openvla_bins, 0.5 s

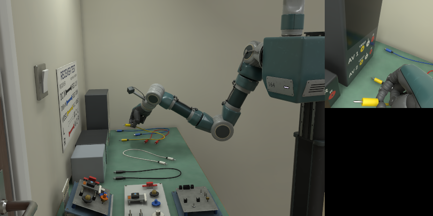R -147 91 1482, -41 91 9, -23 -20 95, 0, tips 14 39 104, 19 52 108, 7 45 63, -10 43 56, -22 42 50. Base. Camera 495, -1 -98 -21

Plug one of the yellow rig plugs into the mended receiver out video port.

109 169 85 127 149 132 0 126 120 135 126 135 135 128 128 127 128 129 127 128 129 127 128 128 128
